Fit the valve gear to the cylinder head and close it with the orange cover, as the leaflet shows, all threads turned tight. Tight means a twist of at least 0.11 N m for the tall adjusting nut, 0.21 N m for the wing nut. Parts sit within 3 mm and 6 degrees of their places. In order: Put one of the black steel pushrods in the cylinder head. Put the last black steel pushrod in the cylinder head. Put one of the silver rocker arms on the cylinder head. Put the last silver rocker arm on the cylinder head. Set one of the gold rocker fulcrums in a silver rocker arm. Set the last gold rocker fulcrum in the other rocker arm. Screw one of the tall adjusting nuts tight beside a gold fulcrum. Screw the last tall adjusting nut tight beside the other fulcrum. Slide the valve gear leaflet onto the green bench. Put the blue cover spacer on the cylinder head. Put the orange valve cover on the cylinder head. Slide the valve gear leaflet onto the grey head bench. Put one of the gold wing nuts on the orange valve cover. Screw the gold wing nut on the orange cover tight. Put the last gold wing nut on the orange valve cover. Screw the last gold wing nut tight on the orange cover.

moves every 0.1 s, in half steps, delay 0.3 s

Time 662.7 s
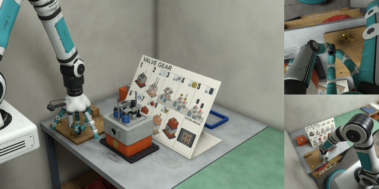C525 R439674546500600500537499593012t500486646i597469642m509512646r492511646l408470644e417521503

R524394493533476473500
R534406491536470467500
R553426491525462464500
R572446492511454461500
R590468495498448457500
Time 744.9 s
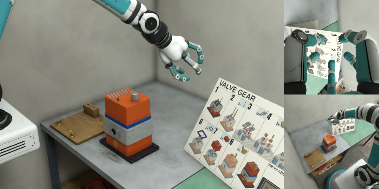C525 R547611533562572531577453456060t500462646i536488646m522531646r478531647l464488646e426513474

R560498503464464517500
R550498502468468521500
R534498503477476521500
R521496499484484519500
R515494498487488517500
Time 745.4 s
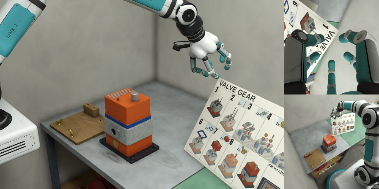C525 R567611534548584525586449506060t500462646i536488646m522531646r478531647l464488646e445525480

R514496501487488517500
R515498502487486517500
R517502501487484517500
R523508500485470507500
R523514500486460499500
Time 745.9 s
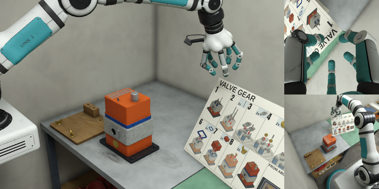C525 R572611534530594518591466525060t500462646i536488646m522531646r478531647l464488646e459540485

R513508499492474498500
hold
hold
hold
hold
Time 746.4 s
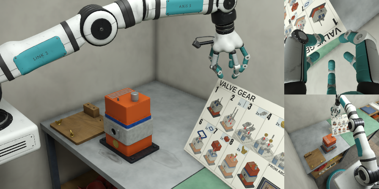C525 R577613535520597513583476551060t500462646i536488646m522531646r478531647l464488646e470561489

hold
R497500499
hold
R497498499
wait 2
R496502498
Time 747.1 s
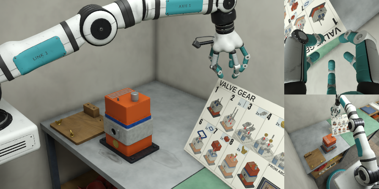C525 R577613535521597513583476550060t500462646i536488646m522531646r478531647l464488646e470561489

R496526498500502500500t500503500i497501500m498498500r502497500l503501500
R496548498500504500500t500504500m498497500r503496500l504501500
R493554497i496501500r503496500l504501500
R492546495t500504500i496501500m498497500r503496500l504501500
R490532495t500504500i496501500m498497500r503496500l504501500
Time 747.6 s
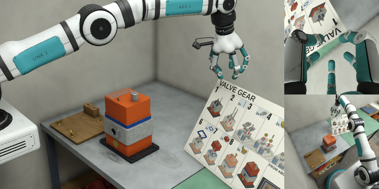C525 R577614535521597513583476550060t500462646i536488646m522531646r478531647l464488646e470561489

R490520495t500504500i496501500m498497500r503496500l504502500
R493508497t500504500i496502500m498497500r503496500l504502500
Rt500504500i496502500m498497500r503496500l504502500
R499500498t500504500i496502500m498497500r503496500l504502500
Rt500504500i496501500m498497500r503496500l504502500
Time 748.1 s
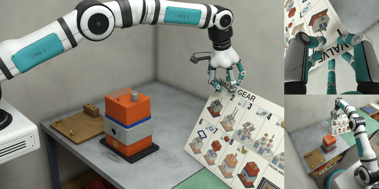C525 R576627534521597512584476549046t500469646i530490646m519526646r482524647l470490646e468557488

Rt500504500i496501500m498497500r503496500l504502500
Rt500504500i496501500m498497500r503495500l505502500
Rt500504501i496501501m498497501r500499500l505502500
Rt500504500i496501500m498497500l505502499
Rt500504500i496502500m497496500r499500499l505503499
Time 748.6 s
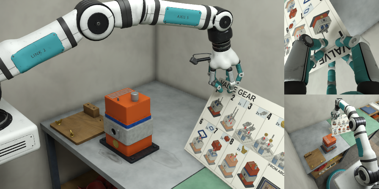C525 R576628534521597512584476549035t500475646i525492646m516522646r486520647l475491647e469557488

Rt500505500i495502500m500499500l505503500
Rt500505500i495502500l505503500
Rt500505500i495502500l505503500
Rt500505500i494503499m500499499l506503499
R495498503t500505500i494503499l506503499
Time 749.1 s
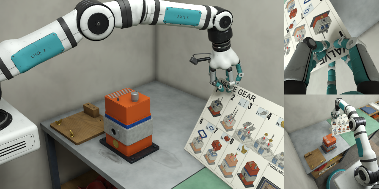C525 R576628534521597512584476549029t500481646i520493647m514520647r486520647l481492647e469557488

R489498509t500505500i494503499l506504499
R483498518t500505500i495503499l505503499
R474498527t500505500i495503500l505503500
R468498533t500506499i494503499l506503499
R464498538499498498500t500506499i494503499l507503499
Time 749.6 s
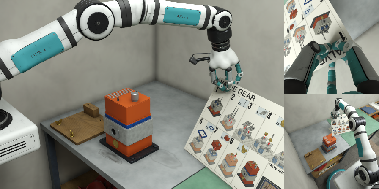C525 R575628535520597512584476549026t500488647i513494647m514522647r485521648l487494647e468557489

R460498543i492504501l509503500
R456498547502498499500t500504498i492504500m499495498r503493497l509503499
R454500551502498499500t500506496i494503495m497493497r505490496l508502494
R451500555502498499500i495504493
R450500556t500506496m497492497
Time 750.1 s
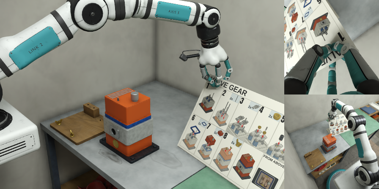C525 R568628543521597512583476550027t500491648i510496648m514523647r485525649l489497649e463551492

R448498557501498497500i495505495
R446496561501496497500
R444496562l506502496
R445498564502498499500i495505496r503490496
R444498562
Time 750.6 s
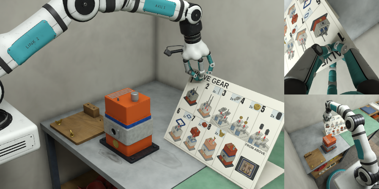C525 R555628558520597513582476551026t500491647i511495648m514522647r486525648l490498648e457546498

R444498562502498499500t500504497i496505497
R446498561502496499500
R447498560l505502497
R448498557502498499500i496505497
R451498555i497505497
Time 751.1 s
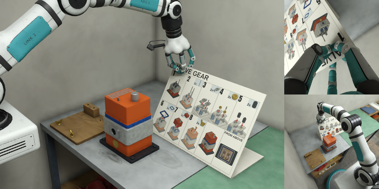C525 R538628578520597513581476554025t500492647i511496647m514522647r486524648l490498647e450544505

R454498551502498499500
R456498547
R460498543502498499500t500503498i497505498
R464498538
R468498533l504503498
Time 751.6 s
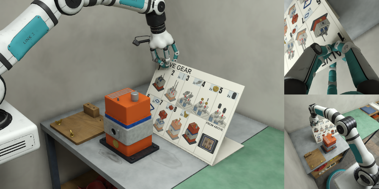C525 R524628594519597514579476556025t500491646i511496647m514522647r486524648l490498647e444545512

R474496530501498497500
R478498522i498505498
R485498514502500499500
R493498504
Rt500503498l503503497
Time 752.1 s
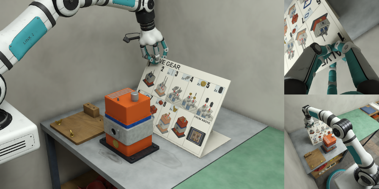C525 R515628605519597514578476558026t500491646i511496647m514522647r486524648l490498647e441548518

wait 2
Rl503503498
Ri498506498
R501496495i499506498l503503498
hold
Rt500502498
hold
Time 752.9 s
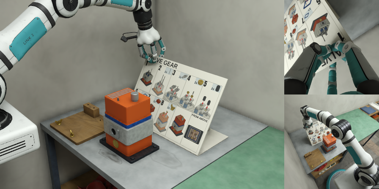C525 R513628608519597514578476558025t500491646i511496646m514521647r486524648l490498646e440549519

hold
hold
hold
hold
R500500496
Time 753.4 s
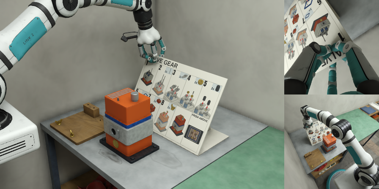C525 R513628608519597514578476558025t500491645i512496646m514521647r486524648l490499646e440548518

R495500491
R490498487l502503499
R486498485
R485500483
R487500487
R492500491
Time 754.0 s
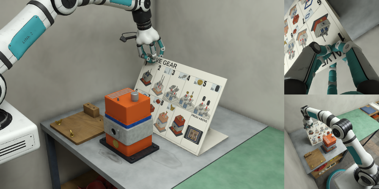C525 R512628606519597514578476558025t500491645i512497646m514521647r487524648l490499646e439547518

hold
R498500497
hold
hold
hold
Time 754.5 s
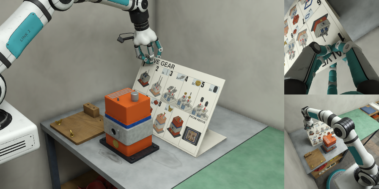C525 R509628604519597514578476558025t500491645i512497646m514521647r487525648l490499646e437543516

hold
Rt500497500i503503500m499496498r501493497l497501500
Rt500482502i516499502m504503499r496500498l483497502
Rt500473501i528495502m508508500r492505499l471493502
Rt500473500i530494502m509510500r491507499l471492501
Rt500482500i525493501r491506500l481493500
Rt500492500i513495499r493504499l492495499
R500496496i502498500r497502500l498497500
Ri497500500r500499500l501498500
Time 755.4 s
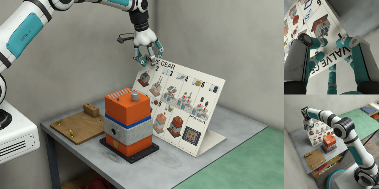C525 R509628604519597514578476558051t500468646i531493647m519527647r481529647l468494648e437543516

Rt500501500i495500500
hold
Rl501500500
Ri498500500r501500500
R502492499l501500500
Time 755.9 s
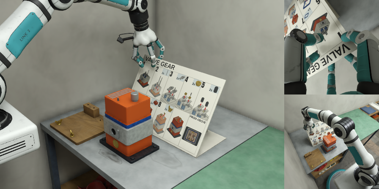C525 R509628604520597514578476558063t500460646i540489647m523531647r476532646l461489647e437543516

R504482500
R505470501i499499500l501499500
R504458500
R503456498
R501460497
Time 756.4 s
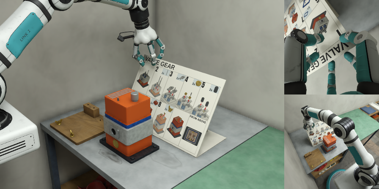C525 R510626605520597514578476558062t500461646i538489647m523532647r477531646l462489647e437543516

R492460495504492495500
R480452491510480489500
R468460486516476484500
R461482482520476479500
R456496482522476478500
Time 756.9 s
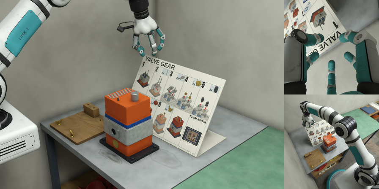C525 R509615605521596517575472561062t500461646i537488647m523532647r477531646l463488647e436540514

R455498483522478478500
R443500478522476475500
R424498471525470471500
R409496466520466472500
R397496464505466478500
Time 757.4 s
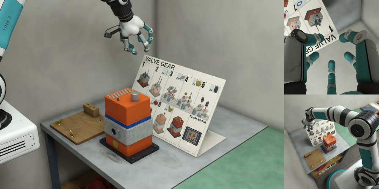C525 R498611602534585541551447567062t500461646i537488647m523532647r477531646l463488647e424522500

R390496464491464485500
R388496465486464488500
R387498463487464489500
R385500464487464489500
R385504464488462488500
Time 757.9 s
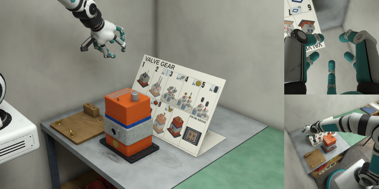C525 R471609594534574558515435574062t500461646i537488647m523532647r477531646l463488647e408510483

R385512464488462488500
R388522465483462491500
R395538470464462498500
R403554474444462503500
R420576483437464508500
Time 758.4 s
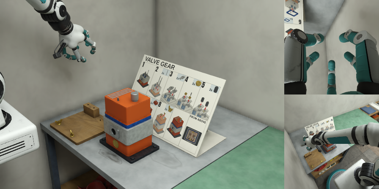C525 R439612584522577559480444580062t500461646i537488647m523532647r477531646l463488647e398506468

R438594486440468508500
R458608488451474508500
R472612491462480507500
R483616494474486507500
R488618496484488505500
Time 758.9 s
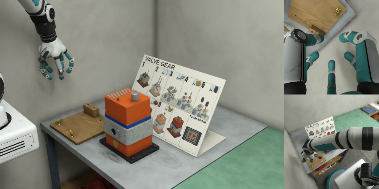C525 R416632578505598519452486587062t500461646i537488647m523532647r477531646l463488647e398509482

R492616495492490502500
R497604495496494500500
R500560496498496501500
R501516497
hold
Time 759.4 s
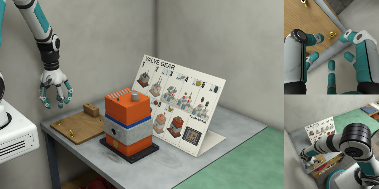C525 R412662576500600501442500582062t500461646i537488647m523532647r477531646l463488647e402522509

hold
hold
hold
R499498498
hold
R499498498
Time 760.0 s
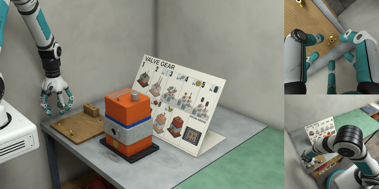C525 R412670576500600500441500581062t500461646i537488647m523532647r477531646l463488647e403526515

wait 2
R501500497t500499501l501500500
R501520497t500502501i496502500m498497500r502497500l505501500
R502540496500498500500t500504501i495502500m497496500r502496500l506502500
R501548495500496500500t500505500i495502500m497496500r502496500
R501542495t500506500i495502500m497496500r503496500l506502500
R501534497t500506500i495502500m497496500r503496500l506502500
R501524497t500506500i495502500m497496500l506502500
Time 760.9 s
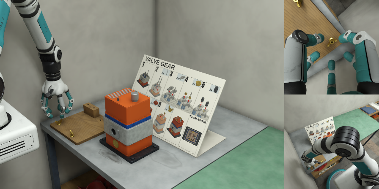C525 R413675576500600500440500580058t500462647i535489647m522530647r479530646l466489647e403529518

R501514497t500506500i494501500m497496500r503496500l506502500
R501508497t500506500i494501500m497496500r503496500l506502500
R499502498t500506500i494501500m497496500r503496500l506502500
Rt500506500i494502500m497496500r503496500l506502500
Rt500506500i494502500m497496500r503496500l506502499
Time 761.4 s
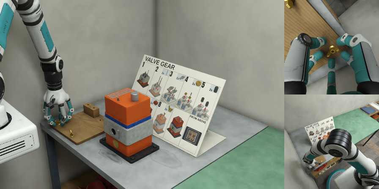C525 R413683576500600500439500580045t500470647i528491647m518525647r482525646l473491647e404534523

Rt500506500i494502500m497496500r503496500l506502499
Rt500506500i494502500m497496500r503496500l506502500
Rt500506500i494502500m497495500r503496500l505502500
Rt500506500i494502500m497495500r503496500l505502500
Rt500506500i494502500m497495500r503496500l506502500
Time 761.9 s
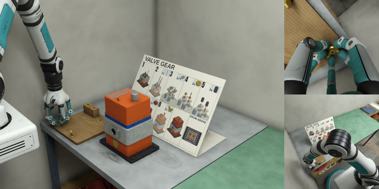C525 R413684576500600500440500580030t500479647i520493647m514519647r486519647l481494647e404535523

Rt500506500i494503499m496495500r503496500l506502500
Rt500506499i493503499m499499499r503495500l506502499
Rt500507499i492503500r500499499l509503501
Rt500507499i491503501r500500499
Rt500505497i492503496m495493497r504494497l508503495
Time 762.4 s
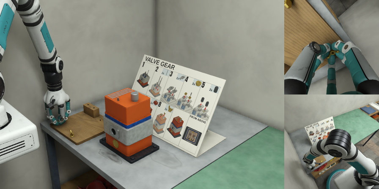C525 R413684576500600500440500580016t500488647i513495648m510514647r489514647l488496648e404535523

Rt500505496i492502493r505493497l507502493
hold
hold
Ri493502495
Rt500506497i491503495m494492496r505493496l510503494
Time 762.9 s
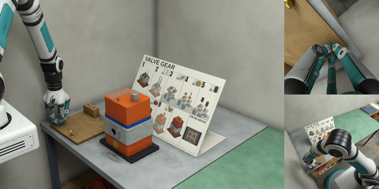C525 R413684576500600500440500580013t500490648i510497650m509514648r491514648l490497650e404534523

Rt500509495i487504492m492489493r508489493l514505491
Rt500510494i485505491m491487492r509488492l516505490
Rt500510494
Rm491488492r508489492
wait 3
Rt500505498i493503496m495494497r504494497l508503496
Rt500501500i499500500m500499500r500500501l501500500
Rt500499500i501500500m500501500r500501500l499500500
Rr500500499
Rt500500499i501500499m501501499r500500499l499500499
